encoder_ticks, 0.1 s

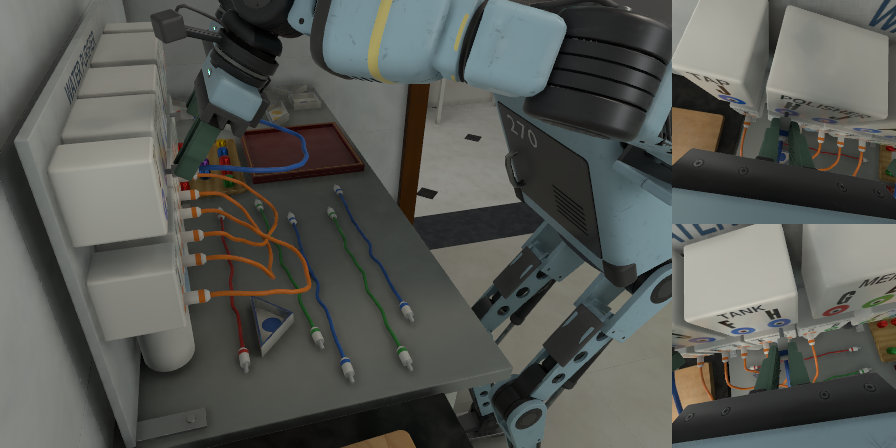R joints 139 6 -98 61 -94 77 -124, 684 -26 1141, 55 1 -84, 1 -100 0, 13. L joints 142 21 -104 68 -90 71 -131, 704 148 1137, 55 0 -84, 1 -100 1, 13. Torso joints 411. Base. Camera 684 697 1409, -23 -80 -56, -96 27 1
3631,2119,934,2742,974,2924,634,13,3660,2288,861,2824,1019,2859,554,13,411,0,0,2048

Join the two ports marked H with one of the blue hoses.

3625,2106,936,2708,975,2920,611,0,3660,2288,861,2822,1019,2859,551,0,411,0,0,2048
